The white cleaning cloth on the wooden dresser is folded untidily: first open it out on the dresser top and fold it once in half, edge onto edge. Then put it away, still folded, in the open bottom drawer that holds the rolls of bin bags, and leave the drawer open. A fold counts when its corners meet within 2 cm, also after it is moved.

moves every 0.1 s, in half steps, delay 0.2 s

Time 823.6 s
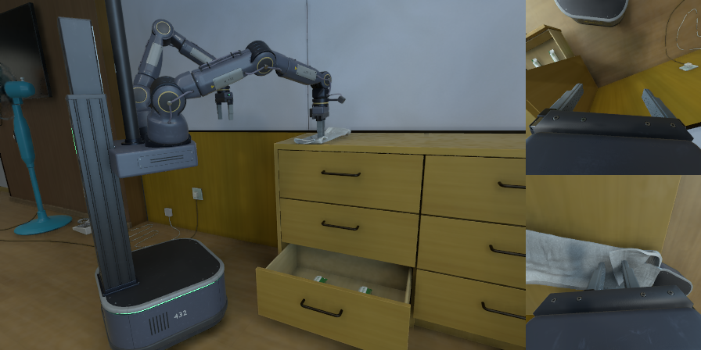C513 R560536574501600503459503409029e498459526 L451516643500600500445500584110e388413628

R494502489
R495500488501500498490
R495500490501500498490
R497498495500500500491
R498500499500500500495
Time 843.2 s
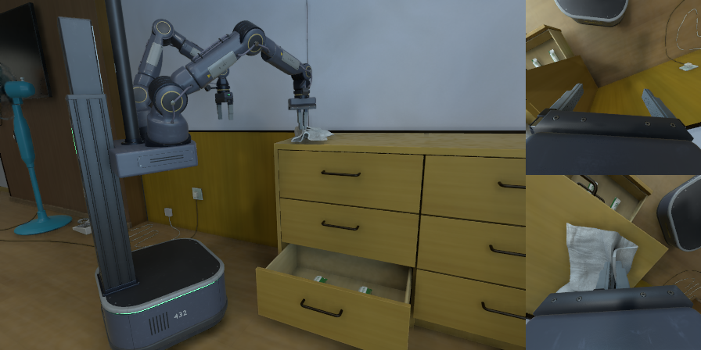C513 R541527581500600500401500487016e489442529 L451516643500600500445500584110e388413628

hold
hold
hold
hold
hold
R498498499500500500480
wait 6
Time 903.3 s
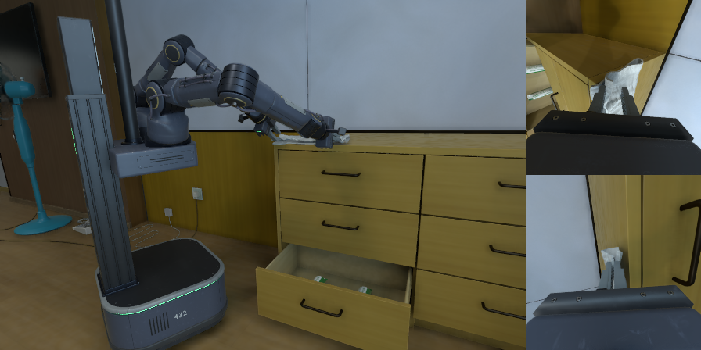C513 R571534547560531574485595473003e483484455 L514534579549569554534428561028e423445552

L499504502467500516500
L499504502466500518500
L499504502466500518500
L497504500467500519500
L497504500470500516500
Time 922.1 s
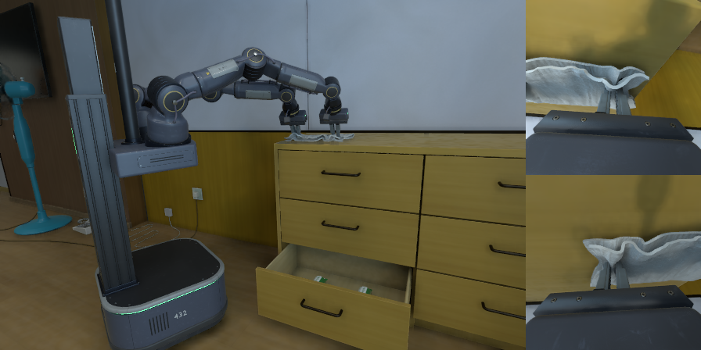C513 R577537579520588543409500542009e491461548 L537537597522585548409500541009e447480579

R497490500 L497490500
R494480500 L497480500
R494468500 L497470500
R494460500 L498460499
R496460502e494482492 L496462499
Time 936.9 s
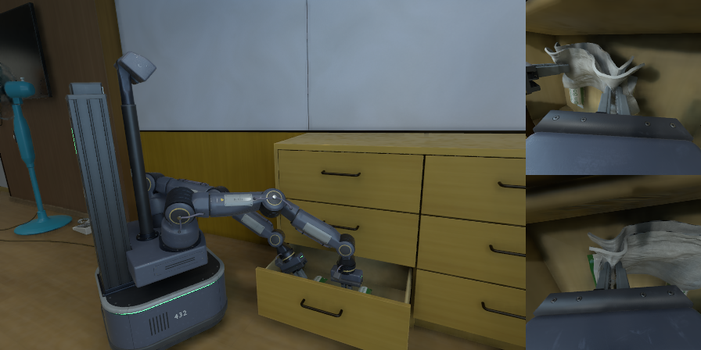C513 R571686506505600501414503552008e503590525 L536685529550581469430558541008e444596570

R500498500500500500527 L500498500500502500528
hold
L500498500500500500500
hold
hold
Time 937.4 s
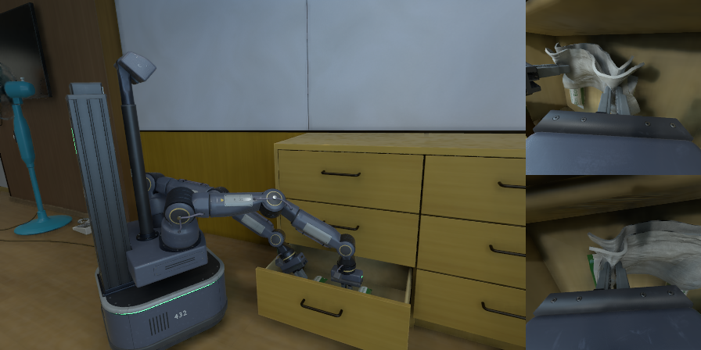C513 R572687506504600501414503551018e503590524 L536685529549581469430558542009e444597571

hold
hold
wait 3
R499496502 L497496500
R500488500 L497488500
R500476500 L497476500502500501500
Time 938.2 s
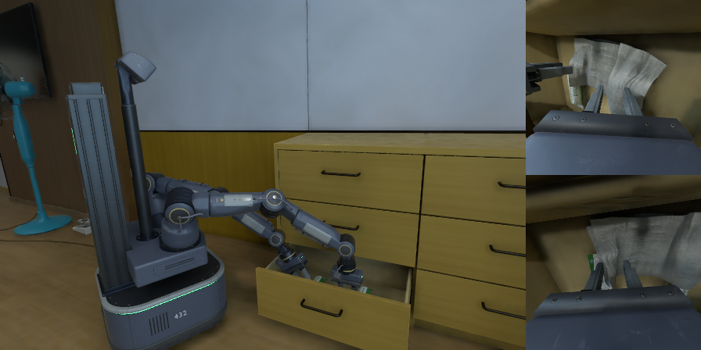C513 R572687506505600501414503552035e503590524 L536685529549581469430558541036e444597570

R500460500502500501500 L500460500
R500448500 L499450502504500501500
R503436497502500501500 L497438500506498502500
R504426495500500503500 L494430500507498504500
R504422495499500504500 L493426499506498502500
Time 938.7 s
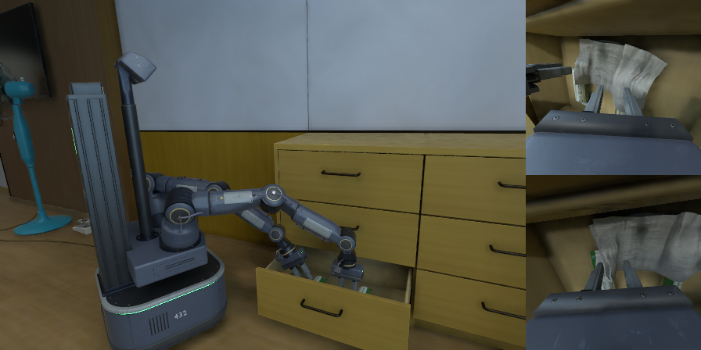C513 R572680506504600502414502552035e503585526 L536678529549582471429557542036e445589570

R502426494 L493430496506498502500
R504434493497500503500 L491438495506500502500
R504444493 L491448495506500502500
R501462496499500502500 L493464496504498501500
R500472497499500502500 L495474496503498500500
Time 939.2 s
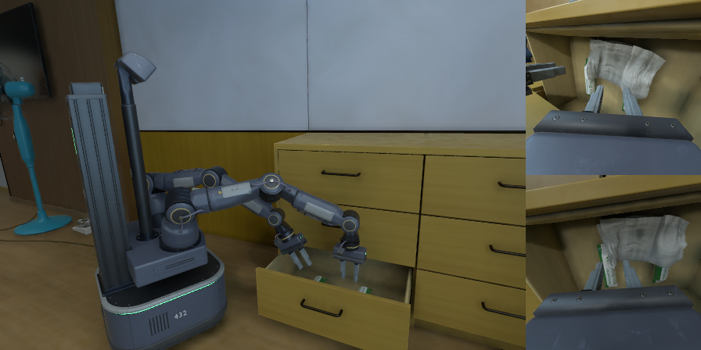C513 R573661504501600501414500552035e502574526 L535660528547585476428553544036e443572566

R498486499 L496488499
hold
L500498500
R500498500
hold
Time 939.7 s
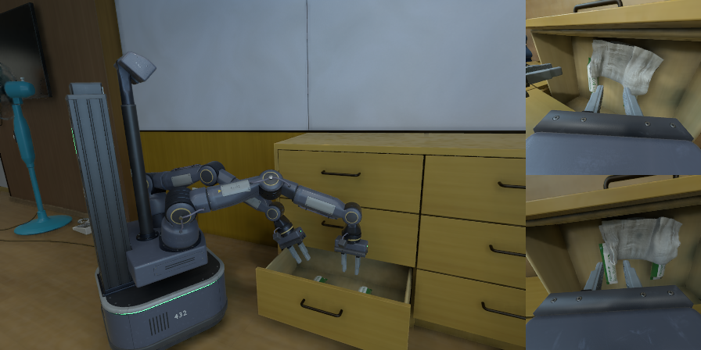C513 R573655504500600500414500552035e502572526 L534655527547586478427551545036e441567564

hold
R500498500500500500493 L477494514
R494498500 L452490530
R473506498497504500500e494478516 L431486546
R449516495496508502500 L419486554
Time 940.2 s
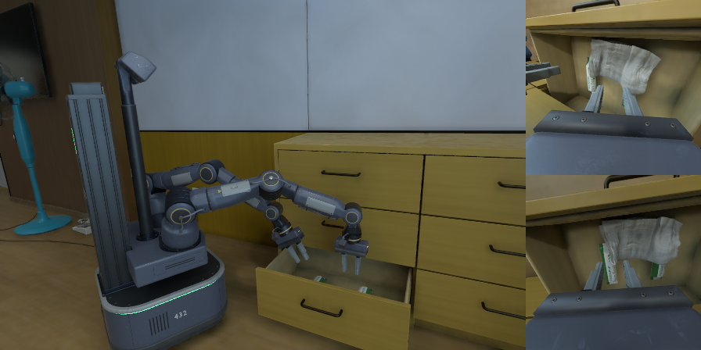C513 R573655503500600501414500552035e502572525 L531654530547586478427551545036e441565565

R429524496496510502500 L410484560
R420528497495512503500 L409486561502502504500
R417532504493514505500 L408484563502502507500
R417534513492514506500 L408484563502500507500
R424534526491514508500 L411484563501500508500
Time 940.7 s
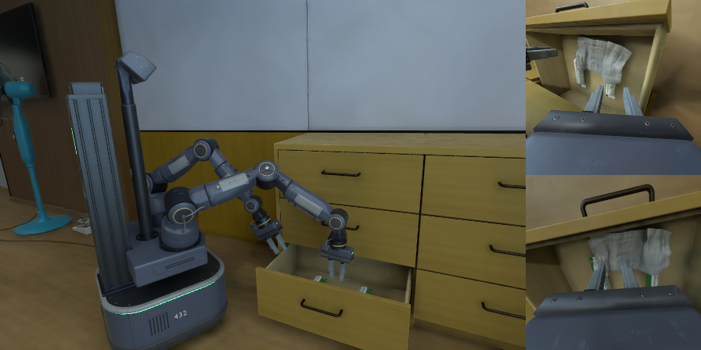C513 R558661503498600497419500559028e499564534 L509651544546586478427551546036e435542574

R426536533491514508500 L411482566502500510500
R427536537492514509500 L411482566504500511500
R427538537491514511500 L409482564504502511500
R432542541489514512500 L411482563505500512500
R436546543490514515500 L413482563507500514500
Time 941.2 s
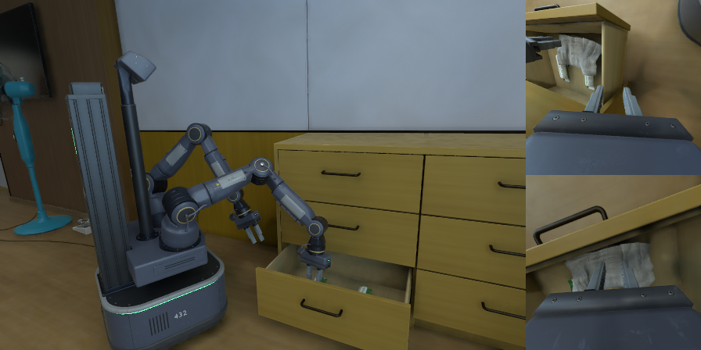C513 R538671510490599490427500569028e493563548 L485646561539590480423544546036e427527588

R443552541488512516500 L427486550505500512500
R448558542489512519500 L443488541505500510500
R453562541489512519500 L465494525
R463560534491510516500e497566513
R477556523494506510500e500550500
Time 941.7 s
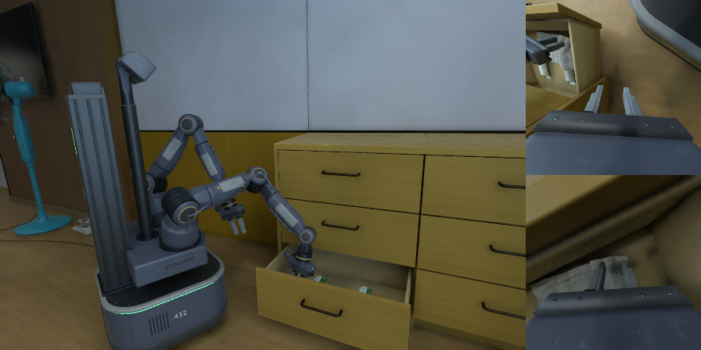C513 R522686521474595482437497577028e488575560 L466642574531594483420535548036e417517597

R492542509e505540494
R499524502 L500498500
hold
hold
hold
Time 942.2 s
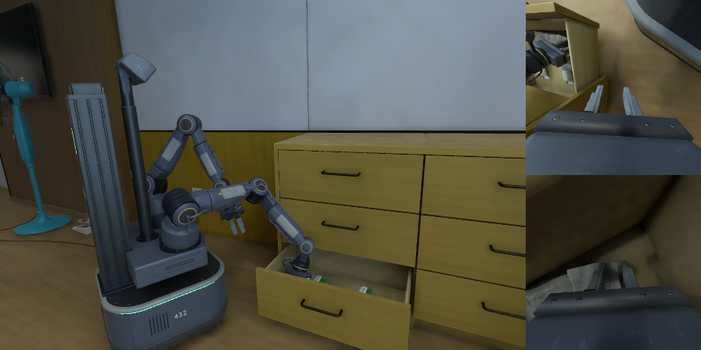C513 R518697525467592479440497580028e487588562 L465642575530594484419534548036e415517597

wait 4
L500500500
hold
hold
hold
R500510500
R500520500
R500522500
R500516500
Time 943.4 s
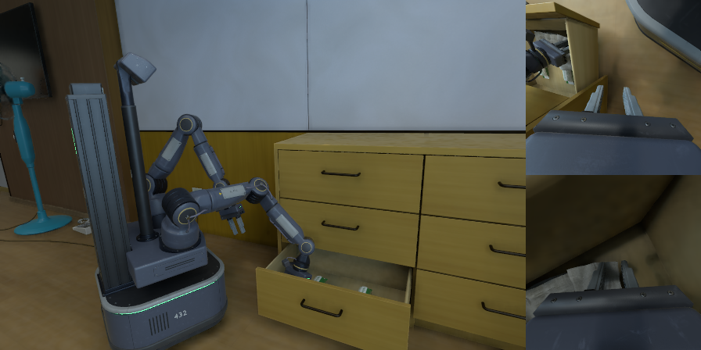C513 R518698525467592479440496580028e487588561 L466642575530594484419534548036e415517597

R499512502
R500506500
R500502500
hold
hold
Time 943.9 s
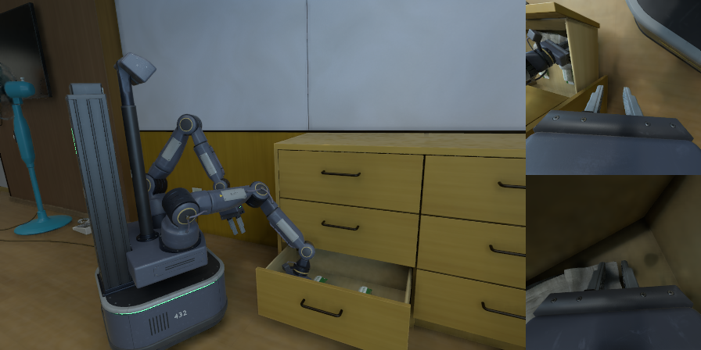C513 R518702525467592479440497580028e488592560 L466642575530594484419534548036e415517597

R500502497497500497472
R501502496495500496500
R504500493495500496500
R506500490
R505500491
R504500493
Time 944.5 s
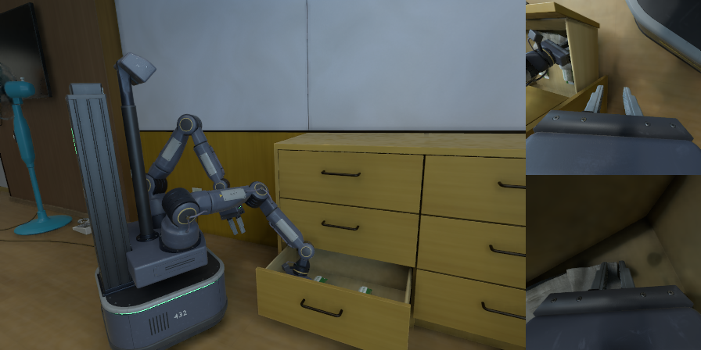C513 R519702524469592477440500580013e487592561 L466642575530594484419534548036e415517597

hold
hold
hold
R500492497
R501482498
R507468504
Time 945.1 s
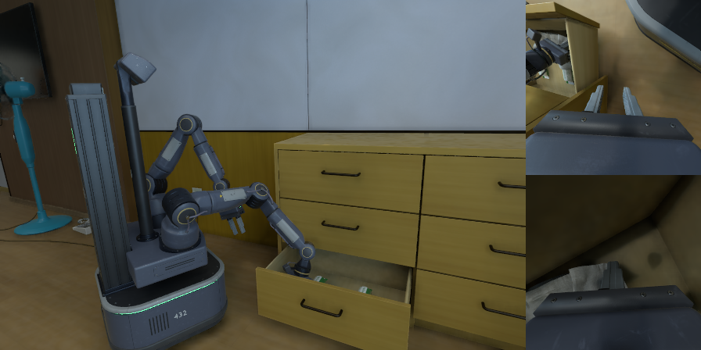C513 R520702523469592477440500580000e487593561 L466642575530594484419534548036e415517597

R513458509
R517454514
R517460514
R512474511
hold
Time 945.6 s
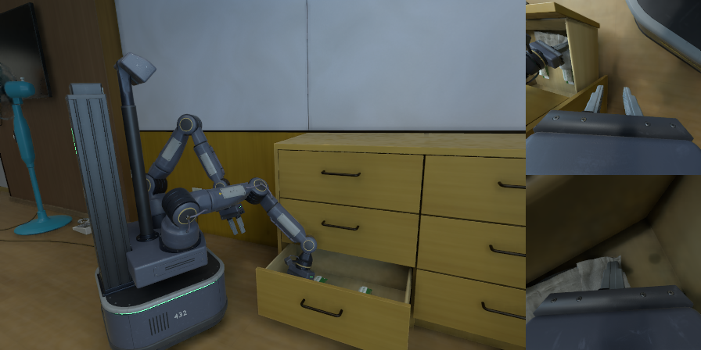C513 R522694525469592476440500580000e487588562 L466642575530594484419534548036e415517597

hold
hold
hold
R509492487501490496538
R518486473504478490500
R527480463505470488500
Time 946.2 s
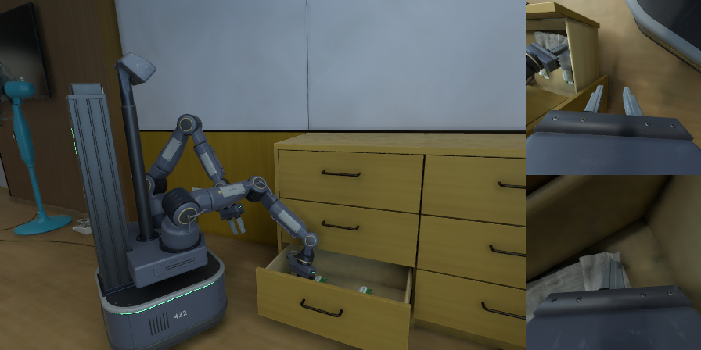C513 R524691526470592476439500579000e487586562 L466642575530594484419534548036e415517597

R533482460504468490500
R542488455501464490500e518484476
R549496456500464494500e518498473
R561500455497464497500e525518466
R565506453494462500500
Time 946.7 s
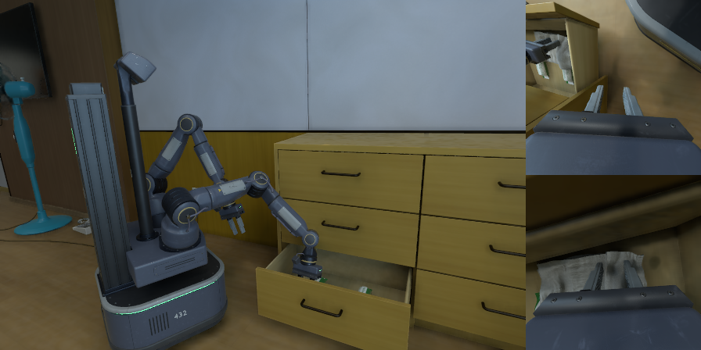C513 R533688515486595473419505559038e489580560 L466642575530594484419534548036e416517597

R569508454493464502500
R569514454492464503500
R571516453490466505500
R572520454488466505500e518576446
R565526459486470507500
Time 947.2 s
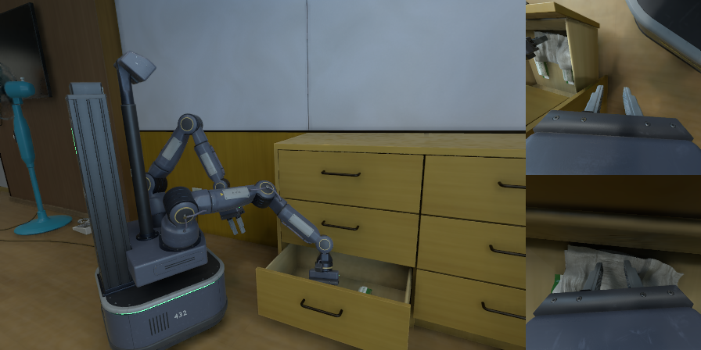C513 R551691503494593464404505528038e495588549 L466642575530594484419534548036e416517597

R557534465486472507500
R539534476489480504500
R519534490492488501500
R508522499
R502514501
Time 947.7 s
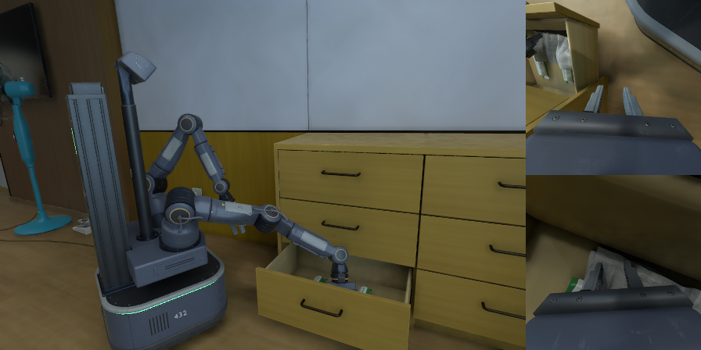C513 R565699494498588453400501505038e498608532 L466642575530594484419534548036e416517597

R499506502
hold
R499502502
hold
hold
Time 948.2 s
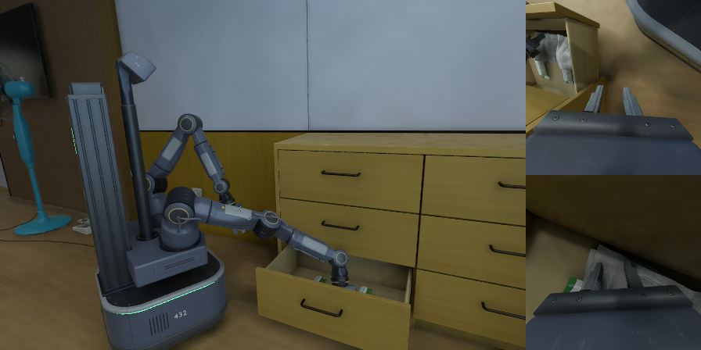C513 R565702494499587451400501504038e497613527 L466642575530594484419534548036e416517597

hold
R497502500501500498490
R494500500501500498490
R490500502500500500490
R489502501500500500490e493500523
R487502499500500500490e493500523
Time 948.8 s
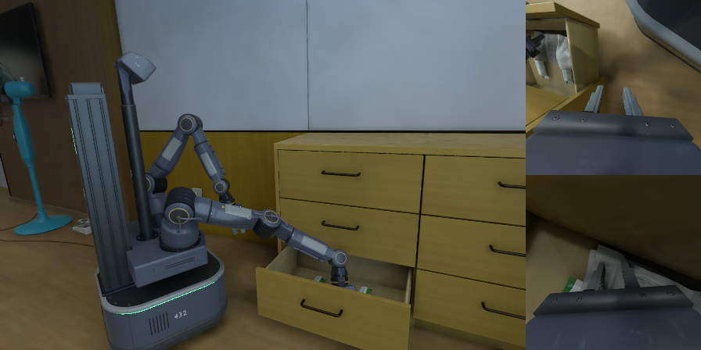C513 R565702494499587452400501504028e497613529 L466643575530594484419534548036e416517597

R489500501500500500490
R492500501501500498490
R494502500
R497500500502500501491
R497502500502500501491
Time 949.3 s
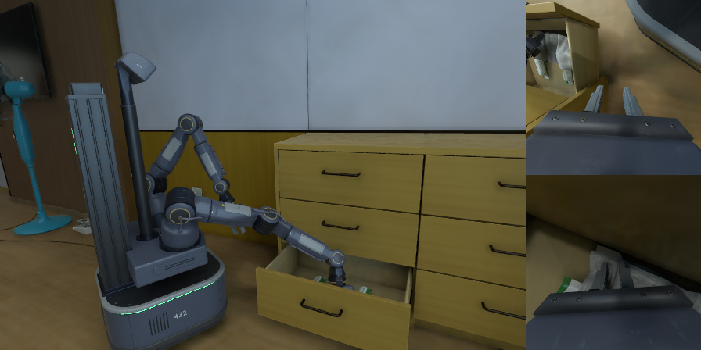C513 R563702494500587451400502503018e496612534 L466642575530594484419534548036e416517597

R500500500500500500495
R499500502500500500495
hold
hold
R499492502501502498500
R500480503504502498490
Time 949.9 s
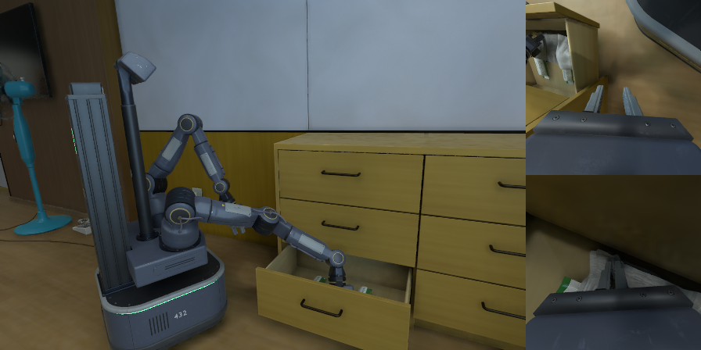C513 R563702494499587451400501503005e496612534 L466642575530594484419534548036e416517597

R498466506507500498500
R493458508510500498500
R489454512511500499500
R488456511511500502500
R491462511510500501500
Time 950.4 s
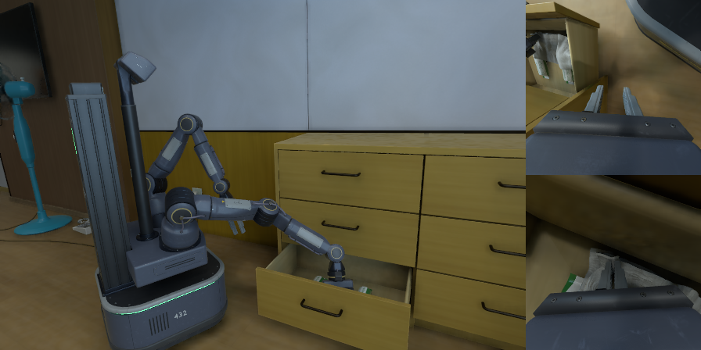C513 R562695495500590456400502504004e497604539 L466642575530594484419534548036e416517597

R491472508508500499500
R495484506
R499492502
hold
hold
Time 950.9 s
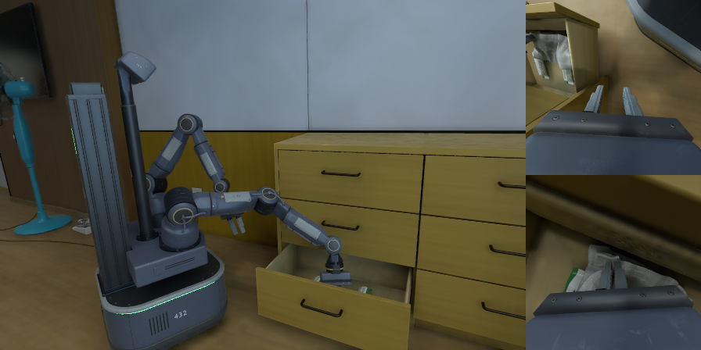C513 R560688498500593463400501504004e497594543 L466642575530594484419534548036e416517597

hold
R504502498498498499500
R508508497
R511518491496498499500
R515526489493496499500
R515536489492496501500
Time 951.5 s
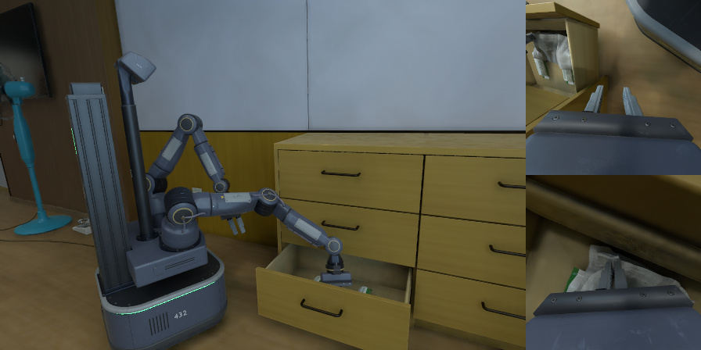C513 R561689497500593462400502503004e497595543 L466642575530594484419534548036e416517597

R514538491490496499500
R509536492491496498500
R507530495494494498500
R503522497497496500500
R501512498
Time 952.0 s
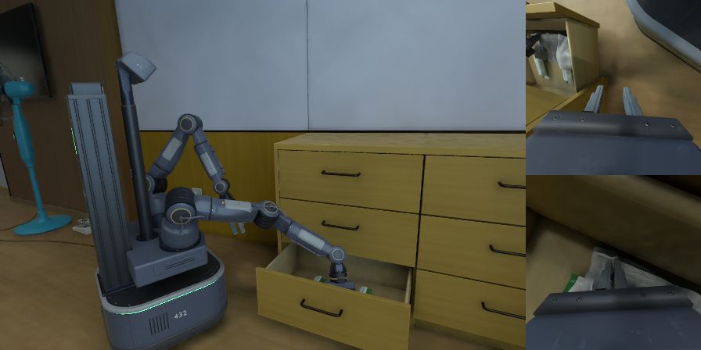C513 R564698494502589455400502500004e497607536 L466642575530594484419534548036e416517597

hold
hold
hold
R503500500500500500531
R506500500
R514500499500498500500
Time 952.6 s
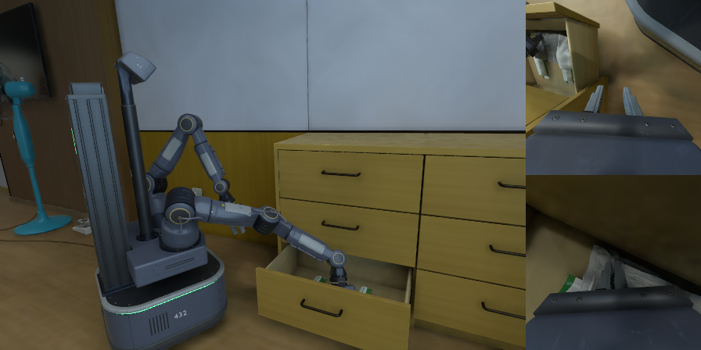C513 R565702494502589454400502498004e496611533 L466642575530594484419534548036e416517597

R520500501501496498500
R516500500
hold
hold
R500500500
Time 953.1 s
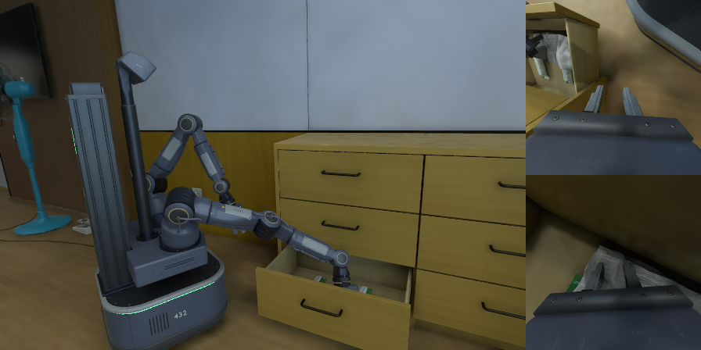C513 R568702494503589454400502497035e497614527 L466642575530594484419534548036e416517597

hold
hold
R500480500
R497460500503502500500
R490442505513508501500
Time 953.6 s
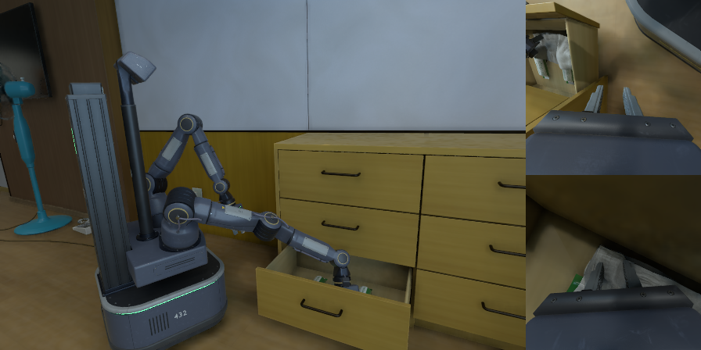C513 R569702494503589454400502497035e497614526 L466642575530594484419534548036e416517597

R482434508523514501500
R477428517528518501500
R473428522528520498500
R469424526528524498500
R467422532525526498500
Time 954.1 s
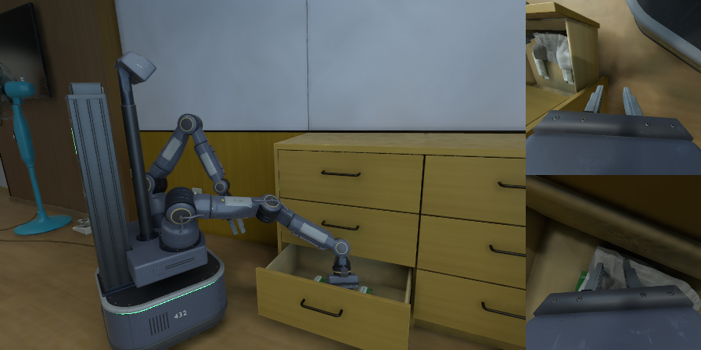C513 R565688496499594467400501505035e499597535 L466642575530594484419534548036e416517597

R466420536524526497500e492406515
R467420538522526496500e485406514
R470418537517526496500e480414517
R471422539513524498500
R473420540510522498500
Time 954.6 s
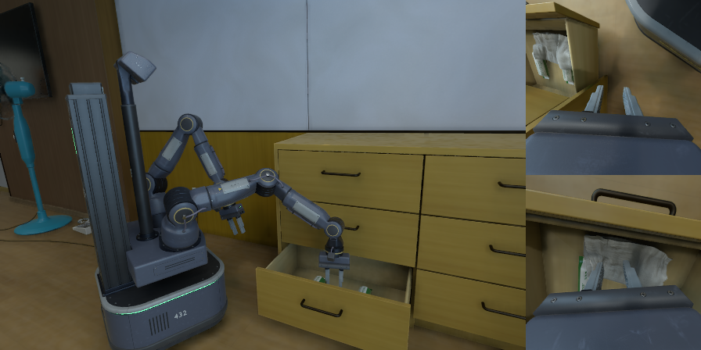C513 R557668504498600491404501528035e498571541 L466642575530594484419534548036e416517597

R471422539507520498500
R475434534504516498500
R482450527503512497500
R490472515
hold
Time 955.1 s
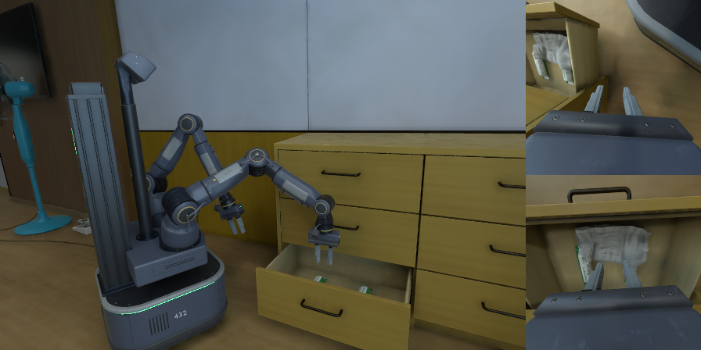C513 R550648514500600499411500546035e489553548 L466642575530594484419534548036e416517597

hold
R500498500
hold
R500498500
hold
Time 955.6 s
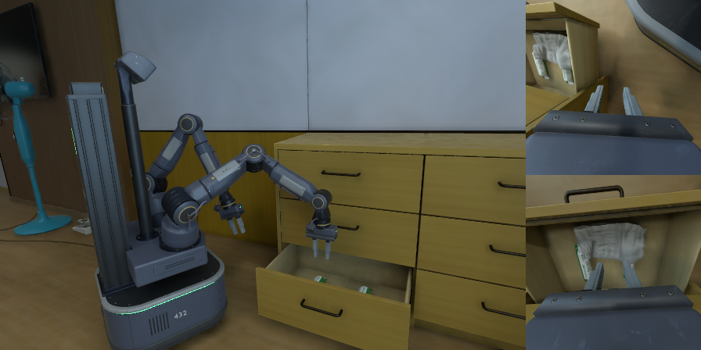C513 R549645516500600500412500548035e487550549 L466642575530594484419534548036e416517597

hold
hold
hold
hold
hold
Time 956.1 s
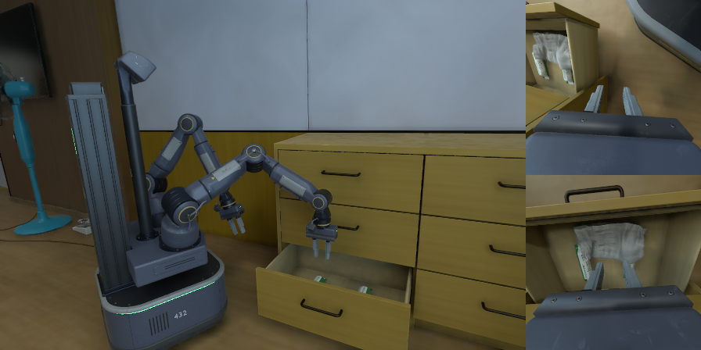C513 R549645516500600500412500548035e487550549 L466642575530594484419534548036e416517597

done
